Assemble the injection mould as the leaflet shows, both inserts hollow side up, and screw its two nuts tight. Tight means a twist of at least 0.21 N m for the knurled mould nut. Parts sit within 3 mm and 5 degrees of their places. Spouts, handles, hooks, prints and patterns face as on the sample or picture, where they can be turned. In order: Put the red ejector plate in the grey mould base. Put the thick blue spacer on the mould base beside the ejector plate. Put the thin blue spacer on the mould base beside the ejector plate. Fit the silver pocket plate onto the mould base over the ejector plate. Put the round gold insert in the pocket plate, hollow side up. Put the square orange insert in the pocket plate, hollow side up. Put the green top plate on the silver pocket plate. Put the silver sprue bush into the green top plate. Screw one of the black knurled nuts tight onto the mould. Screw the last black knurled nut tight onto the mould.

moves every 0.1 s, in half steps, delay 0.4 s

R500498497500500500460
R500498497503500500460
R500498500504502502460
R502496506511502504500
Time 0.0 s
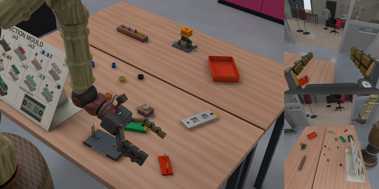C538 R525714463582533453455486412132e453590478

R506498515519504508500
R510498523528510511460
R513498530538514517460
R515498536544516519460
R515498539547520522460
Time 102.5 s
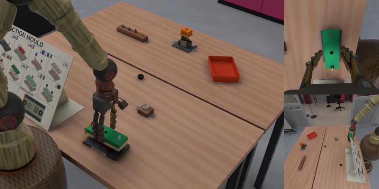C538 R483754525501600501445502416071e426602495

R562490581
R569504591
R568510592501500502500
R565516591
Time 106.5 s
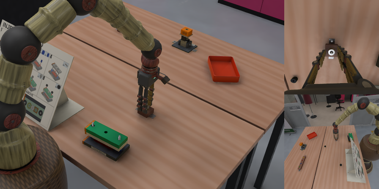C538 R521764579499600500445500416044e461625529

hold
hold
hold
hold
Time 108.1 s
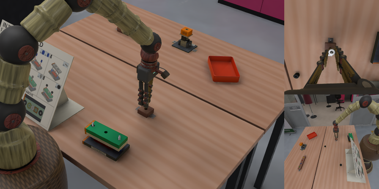C538 R520756577500600500445500416024e457621526

R434460407
R433462405
R434466404
R433468405
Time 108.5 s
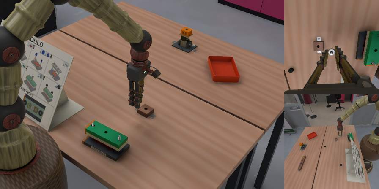C538 R509747562500600500445500416024e447611515

R434478407
R439490413
R452504431
R465510451
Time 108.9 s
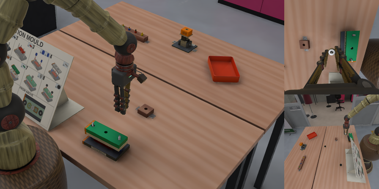C538 R497740545500600500445501416024e431602501

R481514472
R493510488
hold
R499498498
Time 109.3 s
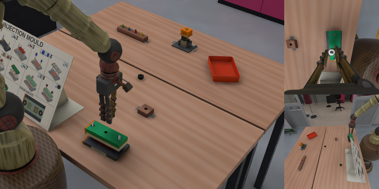C538 R485738528500600500445500416024e418599491

hold
hold
hold
hold
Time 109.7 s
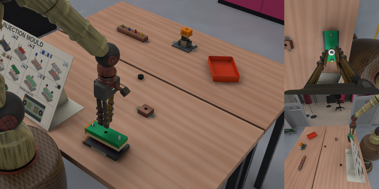C538 R483741525499600499445499416024e417599490

hold
R499500498
R497502500502500499500
R497508500
R497512500
R497518500
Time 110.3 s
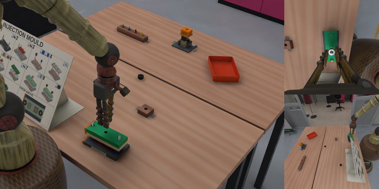C538 R483741525500600499445499416023e417599490

R499522498
R499524498
R499522498
R499520498
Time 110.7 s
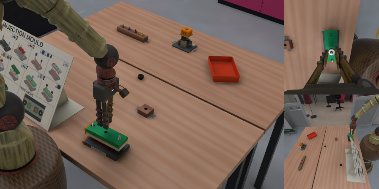C538 R482742525500600500445500416023e418599491

R499518498
R499522498
R499522498
R499518498
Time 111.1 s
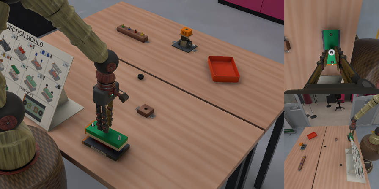C538 R482748526500600500445500416023e422601493

R499514498
hold
hold
hold
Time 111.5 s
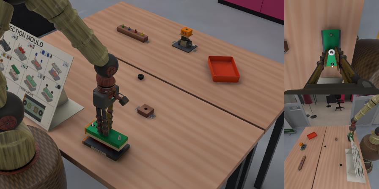C538 R482751526500600500445500416024e425602494

hold
hold
R499506498
R499500498502500499517
R499498498
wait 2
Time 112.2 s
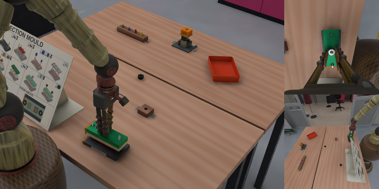C538 R482752526500600500445500416024e425602494

hold
hold
hold
hold
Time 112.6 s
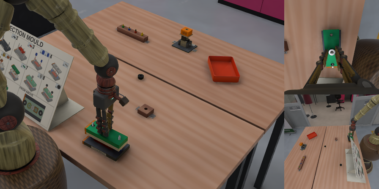C538 R483752526500600500445500416027e424602494

R500490497
R500482500500500500507
R502468509
R504460522500498500500
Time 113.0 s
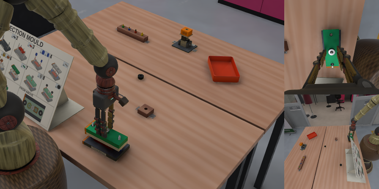C538 R482752526501600500445501416041e424602494

R512462546500494500500
R521472570500492503500
R528488592500490503500
R531498607500490500500
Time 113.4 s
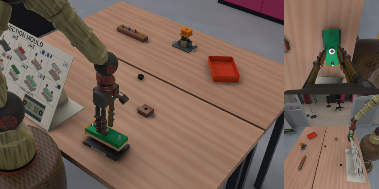C538 R483750526501600500445501416041e422601493

R531506613502488499500
R529508611503488500500
R529512611503488500500
R529512611503488500500
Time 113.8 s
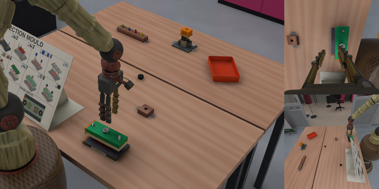C538 R486743540500600500449499414048e425601498

R531512613503488500500
R532512611503490498500
R532514611503490498500
R531512610504488499500
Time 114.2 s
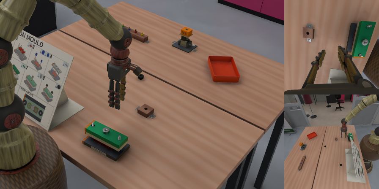C538 R493745563500600499457499410048e436606511

R532512611503488500500
R534512610503488500500
R532512611502488499500
R532512611503490498500
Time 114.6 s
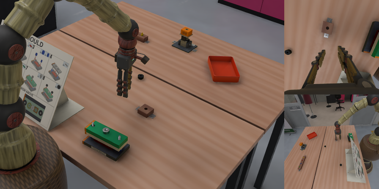C538 R498748584500600499463499407048e444614526

R532512611503490498500
R533512609503488500500
R529510601503488500500
R528510589504490499500
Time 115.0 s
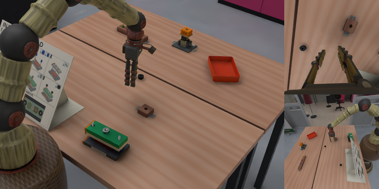C538 R506751610499600499472499404048e451625541

R520506565503494498500
R513502540
R505496516502498499500
hold
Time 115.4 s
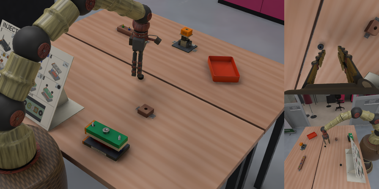C538 R512754633499600499480499402048e457640556

hold
hold
R500498497
hold
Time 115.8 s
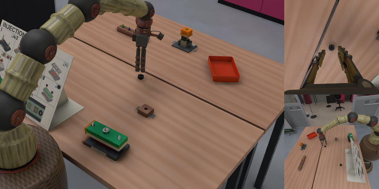C538 R515755644500600499483499401048e459648562

hold
hold
hold
hold
